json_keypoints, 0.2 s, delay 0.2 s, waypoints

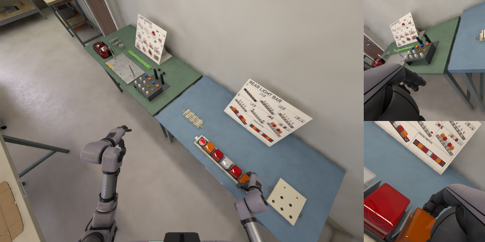R 195 -398 53, 0 0 -100, 71 -70 0, 50, tips 15 13 124, 23 78 125, 5 79 125, -12 43 55, -28 40 51. L 400 309 232, 0 0 -100, -100 0 0, 96, tips 15 12 123, 26 -105 124, 5 -106 125, -16 -106 122, -40 -102 103. Base. Head 0 66. Camera 220 0 892, 41 0 -91, 0 -100 0
{"right": {"points": [194.5, -398.2, 173.1, 170.1, -372.9, 53.1, 220.0, -422.4, 53.2], "thumb": [14.8, 13.2, 124.1], "index": [23.3, 78.3, 125.4], "middle": [5.0, 78.8, 125.2], "ring": [-11.8, 43.5, 55.3], "little": [-27.7, 39.9, 51.1]}, "left": {"points": [400.3, 309.2, 351.5, 342.4, 309.2, 231.5, 458.4, 309.2, 231.5], "thumb": [15.0, 12.0, 123.1], "index": [25.9, -105.5, 124.4], "middle": [5.0, -106.2, 125.3], "ring": [-16.1, -106.3, 121.7], "little": [-39.7, -102.0, 103.2]}, "base": [0.0, 0.0, 0.000], "head": [0.001, 1.149]}

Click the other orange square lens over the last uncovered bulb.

{"right": {"points": [192.5, -397.5, 174.4, 168.4, -372.2, 54.1, 219.5, -423.3, 54.8], "thumb": [14.8, 12.0, 124.2], "index": [23.3, 79.4, 125.4], "middle": [5.0, 79.8, 125.2], "ring": [-11.6, 43.5, 55.3], "little": [-27.5, 39.9, 51.0]}, "left": {"points": [400.3, 309.5, 351.9, 342.3, 309.4, 232.0, 458.3, 309.5, 231.9], "thumb": [15.0, 11.9, 123.1], "index": [25.9, -105.4, 124.4]}, "base": [0.0, 0.3, 0.000]}
